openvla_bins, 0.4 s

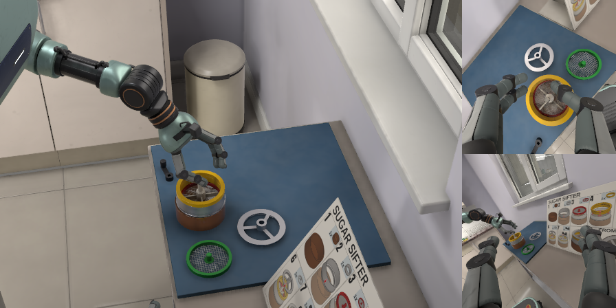R -64 288 1198, 51 -52 68, 80 59 -15, 126, tips 0 -75 146, 12 74 147, -12 74 147. L -44 36 1620, 57 71 41, -62 70 -36, 36, tips 0 27 146, 12 -26 147, -12 -26 147. Camera 1266, 0 -74 -67

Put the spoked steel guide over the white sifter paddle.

129 129 128 128 128 128 255 128 128 128 128 128 128 128 128 128 178 153 122 111 75 113 74 128 128 128 128 128 128 128 128 128
